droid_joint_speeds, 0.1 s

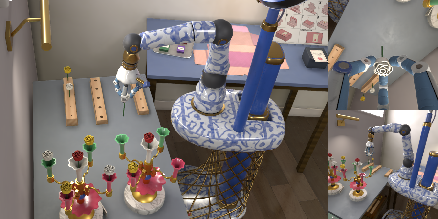R joints -84 22 -74 97 22 73 -14, 448 181 343, 8 1 -100, 94 34 8, 29, tips 0 -24 147, 18 10 147, -20 11 146. Torso joints 582. Base. Camera 465 1489 1489, -10 -73 -68, -99 5 10

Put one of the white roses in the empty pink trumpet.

[-0.70, -0.12, -0.15, -0.11, -0.16, 0.18, 0.63, 0.90, 0.000, 0.000, 0.000, 0.000, 0.000, 0.000, 0.000, 0.000, 0.000, 0.000, 0.000, 0.000, 0.00]
